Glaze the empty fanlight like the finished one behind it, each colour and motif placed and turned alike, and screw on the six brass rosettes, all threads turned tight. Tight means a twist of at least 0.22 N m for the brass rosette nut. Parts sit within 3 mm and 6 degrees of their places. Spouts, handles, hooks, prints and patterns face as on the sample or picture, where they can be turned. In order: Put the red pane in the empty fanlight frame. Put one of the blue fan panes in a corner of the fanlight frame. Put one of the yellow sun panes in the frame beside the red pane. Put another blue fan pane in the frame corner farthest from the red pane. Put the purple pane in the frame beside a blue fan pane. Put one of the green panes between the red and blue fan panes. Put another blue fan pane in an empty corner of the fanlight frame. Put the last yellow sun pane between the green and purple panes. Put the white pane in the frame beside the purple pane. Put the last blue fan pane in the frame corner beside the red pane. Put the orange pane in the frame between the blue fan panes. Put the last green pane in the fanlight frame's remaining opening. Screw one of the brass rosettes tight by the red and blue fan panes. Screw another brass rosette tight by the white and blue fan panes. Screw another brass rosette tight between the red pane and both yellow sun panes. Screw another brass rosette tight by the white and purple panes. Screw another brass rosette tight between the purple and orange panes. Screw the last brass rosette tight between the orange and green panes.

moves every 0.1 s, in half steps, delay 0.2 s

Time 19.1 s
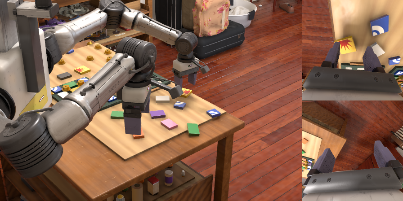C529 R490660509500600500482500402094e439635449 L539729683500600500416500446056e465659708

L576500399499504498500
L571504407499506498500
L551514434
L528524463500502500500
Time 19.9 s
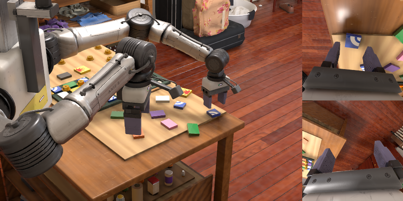C529 R490660509500600500482500402094e439635449 L559733657500600500413500450056e486662684

L500516500
L500532500
L500542500
L500538500500500500475
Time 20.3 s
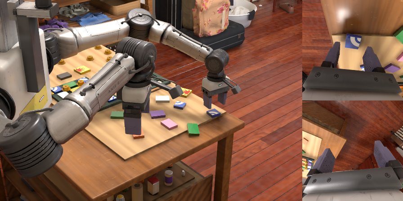C529 R490660509500600500482500402094e439635449 L559735657500600500413500450056e486663684

L500528500
L500518500e506500494
Re503504501 L500510500e502498496
hold
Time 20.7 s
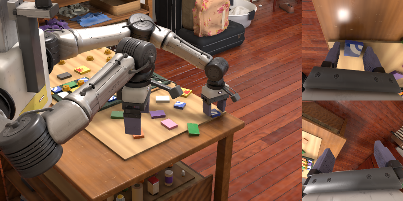C529 R490660509500600500482500402094e439635449 L559742657500600500413500450056e487666683

hold
hold
hold
hold
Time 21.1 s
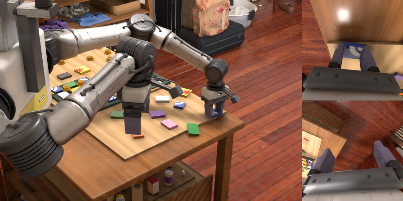C529 R490660509500600500482500402094e439636449 L559743657500600500413500450039e487666683

L500486500500500500490
L497466502500498500500
L490438514500488500500
L477426534500476500500
L454446565500456500500e451460567
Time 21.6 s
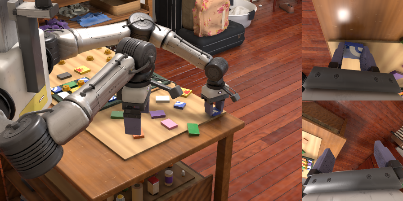C529 R490660509500600500482500402094e439636449 L558738657500600500414500449039e486663685

L432478591500436500500
L421498603498426501500
L421502603498426501500
L423500602500426500500
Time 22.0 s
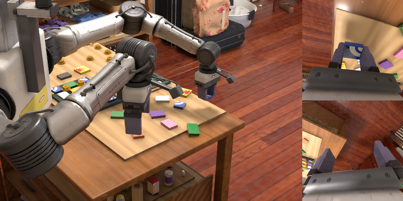C529 R490660509500600500482500402094e439636449 L548729672501600500438500422039e472658701

L423500599501426502500
L423500602501426502500
L423502602500426500500
L423500602500424500500
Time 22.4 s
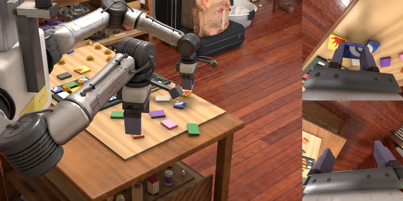C529 R490660509500600500482500402094e439636449 L531729693500600500486500401039e453660716

L424500601500426500500
L426504600500428500500
L431510589500434500500
L453522561501456502500
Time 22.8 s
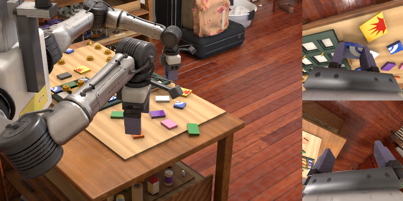C529 R490660509500600500482500402094e439636449 L515729714501600500539500408039e433666725

L479532530501478502500
L495524508
hold
L500500500
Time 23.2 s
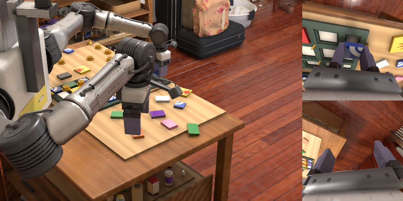C529 R490660509500600500482500402094e439636449 L506734725500600500563500423039e427668727

hold
hold
hold
L502512499
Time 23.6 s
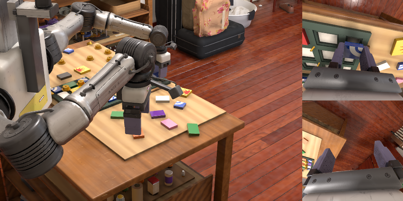C529 R490660509500600500482500402094e439636449 L506735725500600500563500423039e427668727

L502522499
L500524500
L500520500499500498500
L500514500
